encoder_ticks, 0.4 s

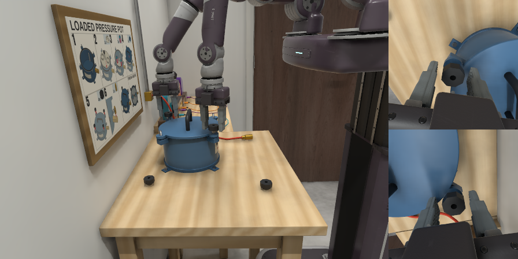R joints -7 71 3 68 0 38 -81, 566 -128 978, 0 0 -100, 100 -3 0, 47. L joints -23 50 17 104 -1 9 89, 395 47 978, 1 0 -100, 91 -42 1, 47. Torso joints 908. Base. Camera 396 799 1243, 8 -94 -34, -100 -6 -7
1969,2853,2081,2825,2048,2477,1121,47,1785,2617,2240,3229,2034,2150,3063,47,908,0,0,2048

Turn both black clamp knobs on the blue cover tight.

1969,2854,2080,2824,2049,2479,1121,7,1784,2619,2239,3226,2035,2152,3063,7,908,0,0,2048
